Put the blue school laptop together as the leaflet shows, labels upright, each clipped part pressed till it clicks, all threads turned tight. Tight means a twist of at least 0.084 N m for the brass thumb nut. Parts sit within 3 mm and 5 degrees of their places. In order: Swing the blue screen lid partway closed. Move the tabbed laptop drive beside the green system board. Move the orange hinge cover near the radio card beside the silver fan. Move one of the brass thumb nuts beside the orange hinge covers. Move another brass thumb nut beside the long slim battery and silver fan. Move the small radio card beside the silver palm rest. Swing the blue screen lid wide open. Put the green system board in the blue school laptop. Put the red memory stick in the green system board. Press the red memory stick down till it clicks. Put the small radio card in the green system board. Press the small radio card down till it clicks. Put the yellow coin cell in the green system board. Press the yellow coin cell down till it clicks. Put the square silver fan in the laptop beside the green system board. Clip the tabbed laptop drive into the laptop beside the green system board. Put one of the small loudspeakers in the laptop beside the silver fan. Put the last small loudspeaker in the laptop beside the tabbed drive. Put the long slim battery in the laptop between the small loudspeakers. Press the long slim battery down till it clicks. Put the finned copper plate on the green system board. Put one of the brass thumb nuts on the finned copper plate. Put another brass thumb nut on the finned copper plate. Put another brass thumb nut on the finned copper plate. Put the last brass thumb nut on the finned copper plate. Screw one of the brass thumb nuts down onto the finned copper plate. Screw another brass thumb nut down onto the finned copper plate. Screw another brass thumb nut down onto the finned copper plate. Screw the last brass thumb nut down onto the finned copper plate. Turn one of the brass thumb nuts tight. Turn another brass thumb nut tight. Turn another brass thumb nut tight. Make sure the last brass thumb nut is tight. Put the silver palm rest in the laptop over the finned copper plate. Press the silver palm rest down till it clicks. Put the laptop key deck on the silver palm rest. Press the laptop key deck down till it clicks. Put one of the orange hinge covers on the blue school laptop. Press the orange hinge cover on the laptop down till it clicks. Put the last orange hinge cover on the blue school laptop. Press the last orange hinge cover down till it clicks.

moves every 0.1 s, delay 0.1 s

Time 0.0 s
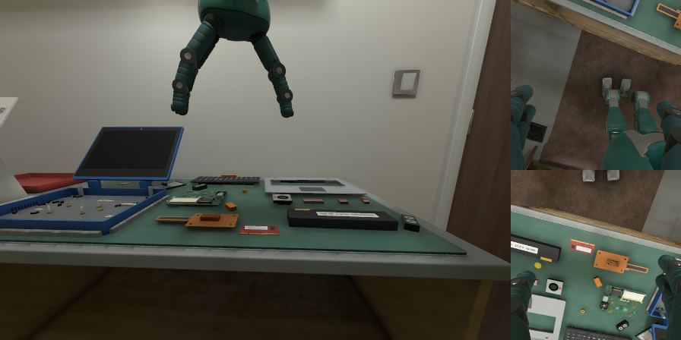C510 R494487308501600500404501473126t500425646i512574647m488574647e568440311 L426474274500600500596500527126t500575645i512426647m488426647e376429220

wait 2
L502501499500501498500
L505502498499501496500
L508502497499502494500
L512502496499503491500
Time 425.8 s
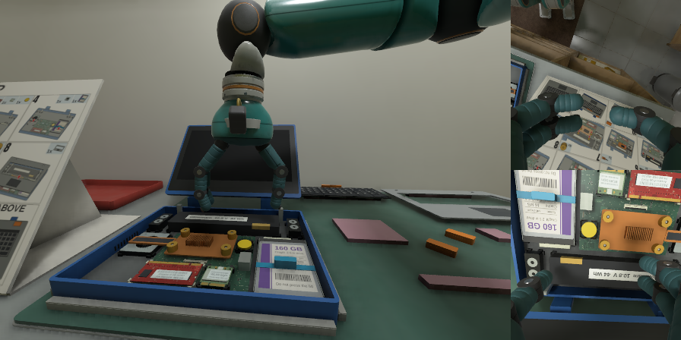C510 R498523312497600500400497493092t500443646i512553647m488553647e570453314 L401479267500600500404500474025t500522629i512480631m488480630e369445205

R552500507500488499500t500508500i500495500m500495500
R553500507499482499500t500498499i500504500m500504500
R553500507499476499500e547497477
R553501507500472500500e543496473
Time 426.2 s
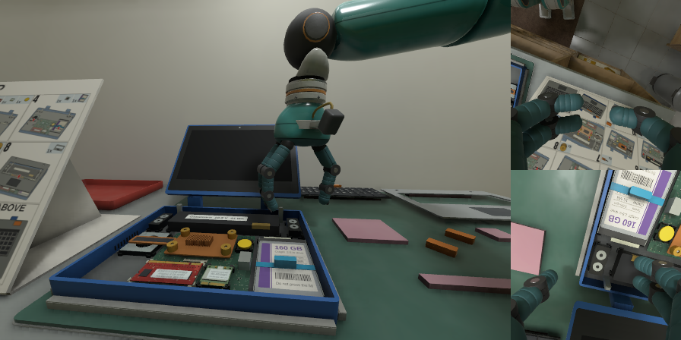C510 R524523315498600498406498466085t500448646i512550647m488550647e598453304 L401478267500600500404500474025t500522629i512480631m488480630e368445205

R553501507500469500500e540497471
R553500507499468499500
R553500508499467500500
R553501508500466500500
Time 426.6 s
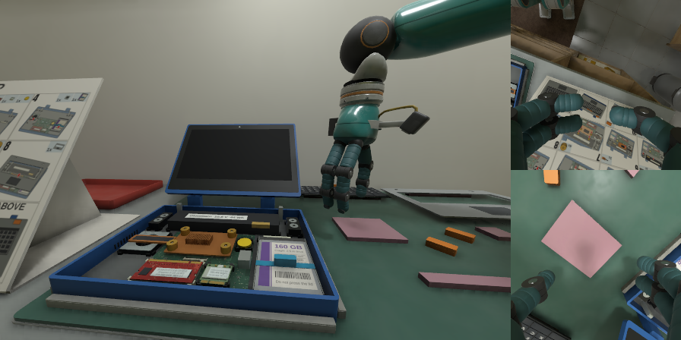C510 R547523319498600497432496426088t500447646i512551647m488551647e615452291 L400478267500600500404500474025t500522629i512480631m488480630e368445205

R553501507500467500500
R553501506499469500500
R553500507499472500500
R554500507500476500500
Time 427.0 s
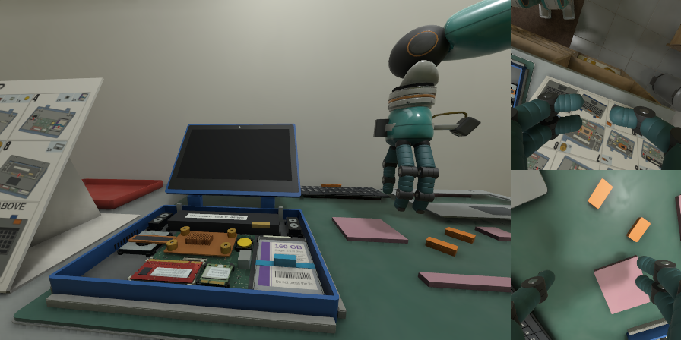C510 R570523322499600495472495404088t500447646i512551647m488551647e626450276 L400478267500600500404499474025t500522629i512480631m488480630e368445205

R554501507500482500500
R553501507500488500500
R553500507500493500500
R553500506500496499500
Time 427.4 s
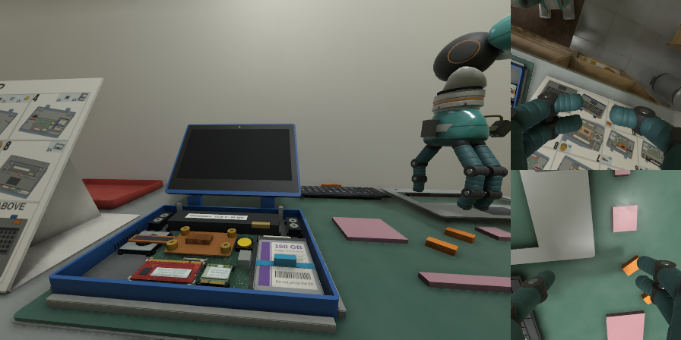C510 R593523326499600495492494400088t500447646i512551647m488551647e631448266 L400478267500600500404499474025t500522629i512480631m488480630e368445205

R553501506
R553501506
R551500506
R549500506
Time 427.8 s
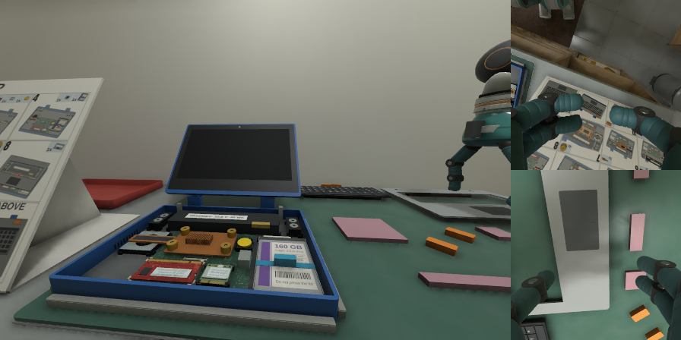C510 R616524329499600494493494400088t500447646i512551647m488551647e632447261 L400478267499600500404499474025t500522629i512480631m488480630e368445205

R538504505
R522510503
R509511502
hold
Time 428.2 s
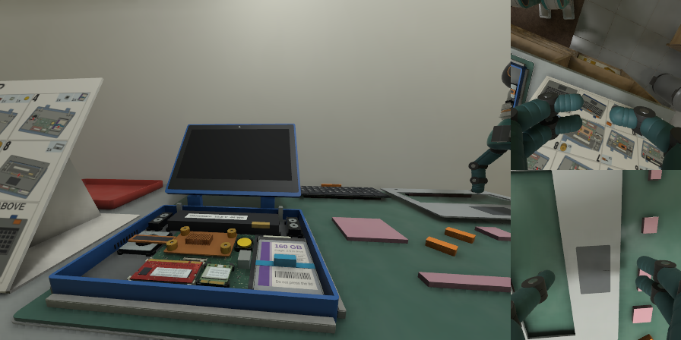C510 R627526330499600495493494400088t500447646i512551647m488551647e632447262 L400478267499600500404499474025t500522629i512480631m488480630e368445205

hold
hold
R500500500
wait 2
R500499500
hold
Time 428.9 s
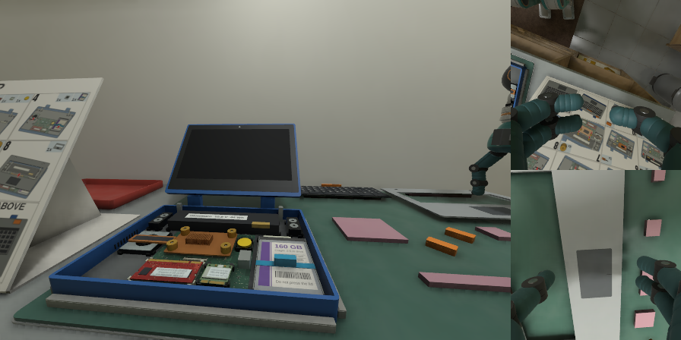C510 R628527330499600495493495400088t500447646i512551647m488551647e632447262 L400478267499600500404499474025t500522629i512480631m488480630e368445205

hold
hold
R498506501500501500500
R496512502
R497513502
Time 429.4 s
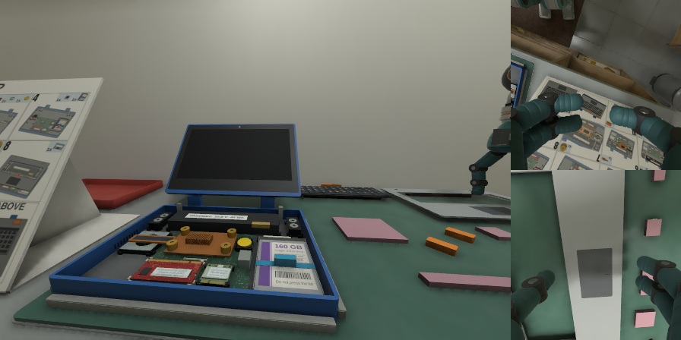C510 R627529331499600495493495400088t500447646i512551647m488551647e632448263 L401478267499600500404499474025t500522629i512480631m488480630e368445205

R499511501
R500511500
R500510500
R500505500
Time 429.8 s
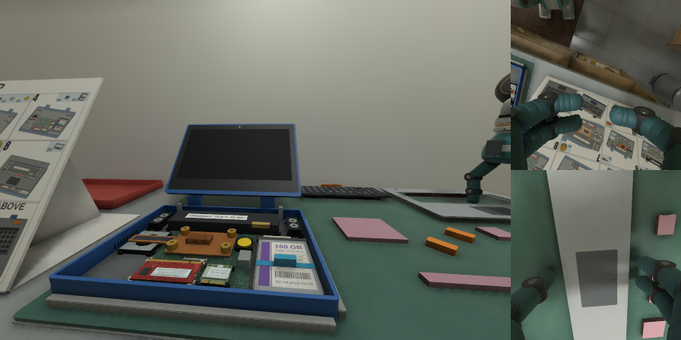C510 R627534331499600495492495400088t500447646i512551647m488551647e632449265 L401478267499600500404499474025t500522629i512480631m488480630e368445205

hold
hold
Rt500507500i500496500m500496500
Rt500508500
Rt500507500i500496500m500496500
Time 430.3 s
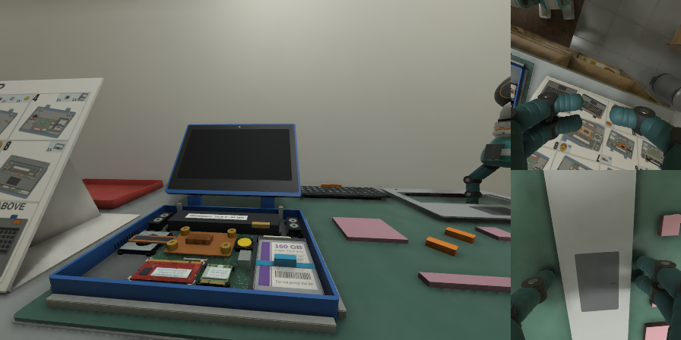C510 R627534331499600495492495400084t500449645i512550647m488550647e632449265 L400478267499600500404499474025t500522629i512480631m488480630e368445205

Rt500503500i500495500m500496500
Rm500496500
Rt500502500i500495500m500495500
Rt500503500i500495500m500495500
Rt500504500i500500499m500495500
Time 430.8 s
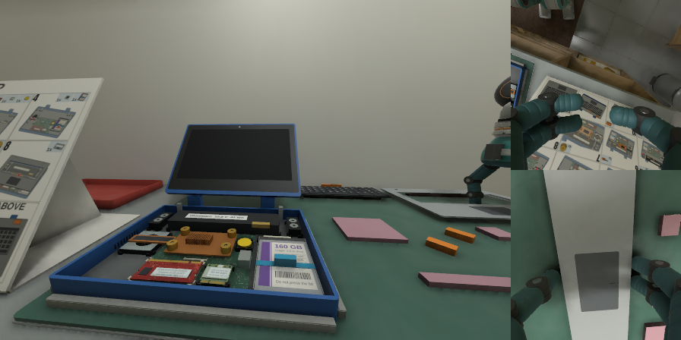C510 R627534331499600495492495400075t500453645i512544647m488544647e632449265 L400478267499600500404499474025t500522629i512480631m488480630e368445205

Rt500504500i500501500m500495500
Rt500505500m500500499
Rt500506500i500495500m500496500
Rt500516499i500486499m500487499
Rt500526496i500478497m500478497
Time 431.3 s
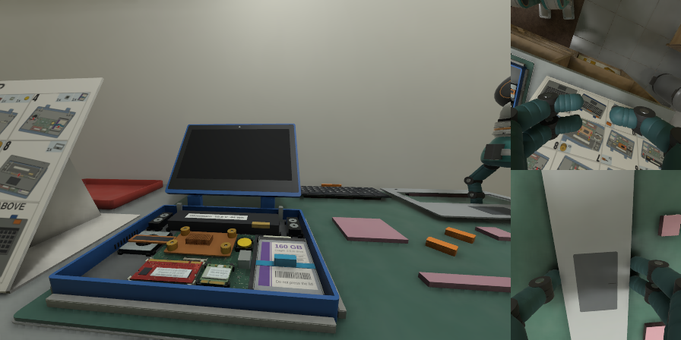C510 R627534331499600495492495400069t500456645i512542647m488542647e632449265 L400478267499600500404499474025t500522629i512480631m488480630e368445205

Rt500529494i500479497m500477496
Rt500531493i500478496m500476495
hold
Ri500478496
hold
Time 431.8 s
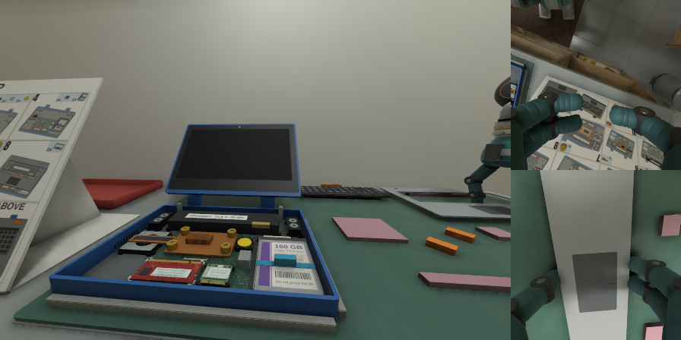C510 R627534331499600495492495400067t500457645i512540646m488540647e632449265 L400478267499600500404499474025t500522629i512480631m488480630e368445205

hold
R499492500
R498482499
R493473498
R485468496
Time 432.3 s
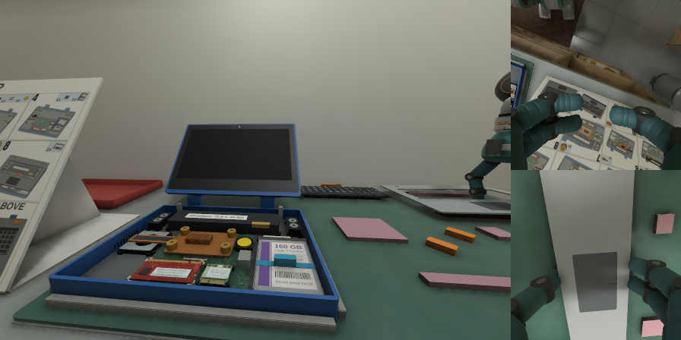C510 R626529331499600495492495400067t500457645i512540646m488540647e632447262 L400478267499600500404499474025t500522629i512480631m488480630e368445205

R473467493
R463469490500500501500
R458471488
R457472488
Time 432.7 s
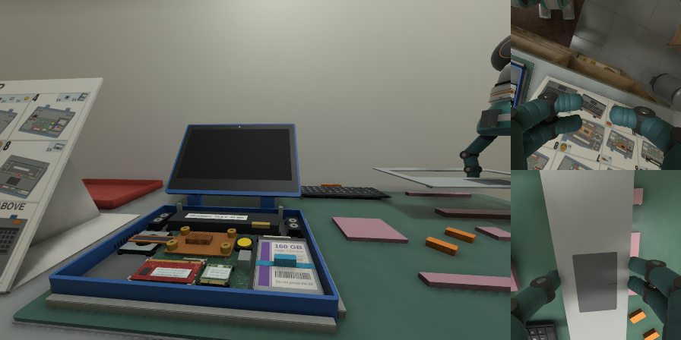C510 R616517328499600495493495400067t500457645i512540646m488540647e632445259 L400478267499600500404499474025t500522629i512480631m488480630e368445205

R456472488
R456472488
R456472487499500501500
R455472487
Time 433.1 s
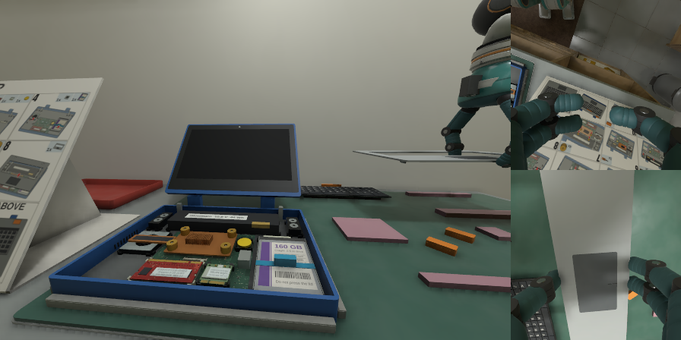C510 R594503321500600495493495400067t500457645i512540646m488540647e632444260 L400478267499600500404499474025t500522629i512480631m488480630e368445205

R455472488
R456472488
R456473487
R455474487
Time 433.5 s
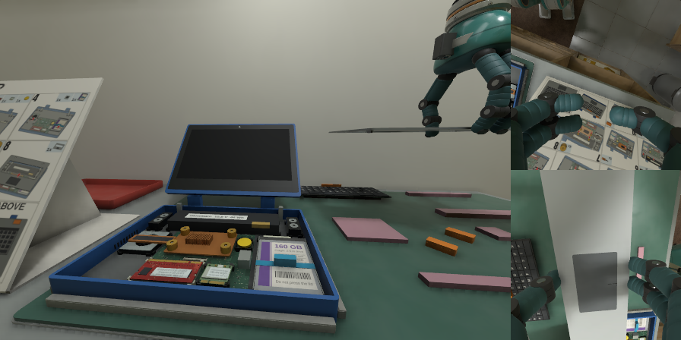C510 R575491315500600495493495400067t500457645i512540646m488540647e628445269 L400478267499600500404499474025t500522629i512480631m488480630e368445205

R452480486499500501500e483499531
R450488485
R450499485
R451510486
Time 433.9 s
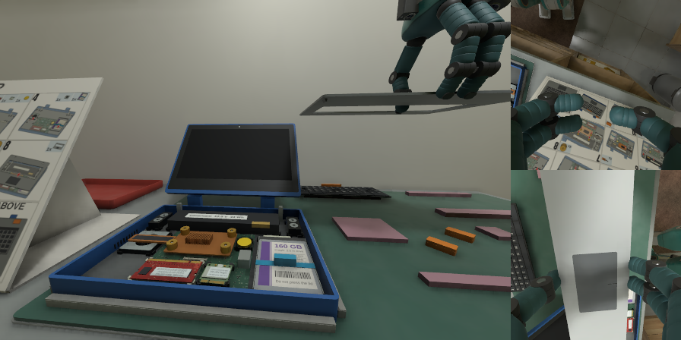C510 R555484308500600495493495400067t500457645i512540646m488540647e619445284 L400478267499600500404499474025t500522629i512480631m488480630e368445205

R453520486
R455525487e471505530
R456527487e469506529
R456527487e466509529
